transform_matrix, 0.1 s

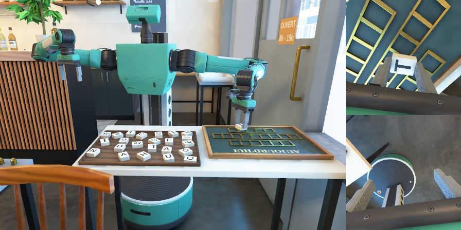R 387 -299 255, 0 0 -100, -18 -98 0, 110. L 376 570 72, 1 -1 -100, -80 -60 0, 43. Base. Camera 1423 530 429, -92 -25 -30, -26 97 -1
right matrix: 0.983 -0.184 0.000 0.387 -0.184 -0.983 0.002 -0.299 0.000 -0.002 -1.000 0.255; gripper: 0.110
left matrix: 0.601 -0.799 0.009 0.376 -0.799 -0.601 -0.008 0.570 0.012 -0.002 -1.000 0.072; gripper: 0.043
base: 0.000 0.000 0.000

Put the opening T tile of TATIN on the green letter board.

right matrix: 0.983 -0.184 0.000 0.387 -0.184 -0.983 0.003 -0.299 -0.001 -0.003 -1.000 0.255
left matrix: 0.484 -0.875 0.008 0.342 -0.875 -0.484 0.000 0.619 0.004 -0.008 -1.000 0.072; gripper: 0.035
